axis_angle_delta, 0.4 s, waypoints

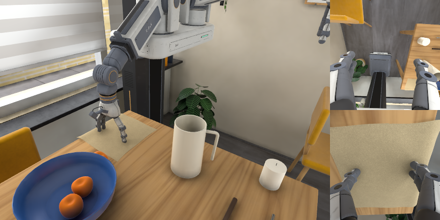R 96 -528 736, 0 0 -100, -100 0 0, 112, tips 0 -66 146, 12 64 147, -12 64 147. L 665 -79 1126, 0 0 -100, 0 -100 0, 126, tips 0 75 145, 12 -74 147, -12 -74 147. Camera 646 -978 1243, -48 72 -50, 82 57 3

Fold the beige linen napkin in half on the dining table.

right position: 0.0 0.0 -0.3; rotation: 1.00 -0.01 0.05 0.1; gripper: 11.2; thumb: 0.0 0.2 0.0; index: 0.0 0.2 -0.1; middle: 0.0 0.1 -0.1
left position: 0.0 0.0 0.0
